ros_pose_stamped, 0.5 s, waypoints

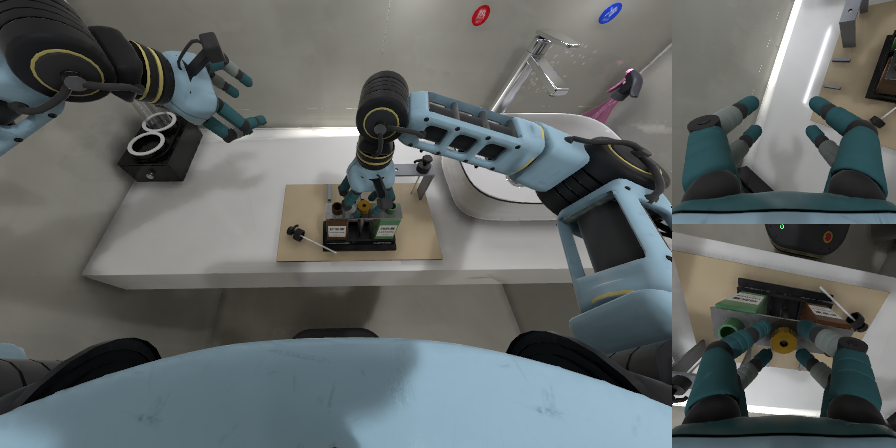R 401 -67 163, 0 0 -100, -18 98 0, 26, tips 18 -21 131, 19 21 131, -19 21 131, -19 -22 131. L 501 154 327, 62 -44 -64, -78 -31 -54, 51, tips 19 34 131, 19 -34 131, -19 -34 131, -19 34 131. Camera 121 0 564, 50 -1 -86, -2 -100 0
right_pose: {position: {x: 0.4012, y: -0.0670, z: 0.1629}, orientation: {x: 0.088, y: -0.996, z: 0.000, w: 0.001}}
right_gripper: {position: 0.0260}
right_thumb: {thumb_x: 0.0184, thumb_y: -0.0210, thumb_z: 0.1315}
right_index: {index_x: 0.0186, index_y: 0.0212, index_z: 0.1309}
right_middle: {middle_x: -0.0186, middle_y: 0.0215, middle_z: 0.1311}
right_ring: {ring_x: -0.0186, ring_y: -0.0216, ring_z: 0.1312}
left_pose: {position: {x: 0.5015, y: 0.1538, z: 0.3270}, orientation: {x: -0.691, y: 0.588, z: -0.420, w: 0.036}}
left_gripper: {position: 0.0511}
left_thumb: {thumb_x: 0.0187, thumb_y: 0.0337, thumb_z: 0.1310}
left_index: {index_x: 0.0186, index_y: -0.0336, index_z: 0.1311}
left_middle: {middle_x: -0.0186, middle_y: -0.0340, middle_z: 0.1310}
left_ring: {ring_x: -0.0186, ring_y: 0.0341, ring_z: 0.1312}

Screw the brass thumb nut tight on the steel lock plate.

right_pose: {position: {x: 0.4012, y: -0.0670, z: 0.1722}, orientation: {x: 0.632, y: -0.775, z: 0.001, w: 0.002}}
right_gripper: {position: 0.0262}
right_thumb: {thumb_x: 0.0183, thumb_y: -0.0208, thumb_z: 0.1315}
right_index: {index_x: 0.0186, index_y: 0.0218, index_z: 0.1311}
right_middle: {middle_x: -0.0186, middle_y: 0.0214, middle_z: 0.1315}
right_ring: {ring_x: -0.0186, ring_y: -0.0214, ring_z: 0.1311}
left_pose: {position: {x: 0.5014, y: 0.1539, z: 0.3271}, orientation: {x: -0.691, y: 0.588, z: -0.420, w: 0.036}}
left_gripper: {position: 0.0514}
left_thumb: {thumb_x: 0.0187, thumb_y: 0.0339, thumb_z: 0.1310}
left_index: {index_x: 0.0186, index_y: -0.0332, index_z: 0.1313}
left_middle: {middle_x: -0.0186, middle_y: -0.0335, middle_z: 0.1312}
left_ring: {ring_x: -0.0186, ring_y: 0.0333, ring_z: 0.1306}
